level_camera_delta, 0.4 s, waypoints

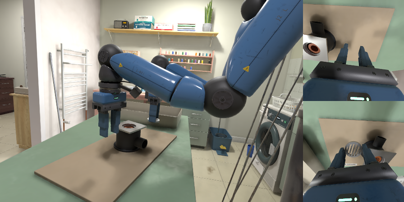R 25 201 704, -3 100 -1, -22 -1 -97, 53. L -118 198 507, 0 100 0, -57 0 -82, 34. Base. Camera 1180, 1 18 98, 100 -7 0

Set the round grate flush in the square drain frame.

R426494453500500496490 L494502468499500500500 B500500500
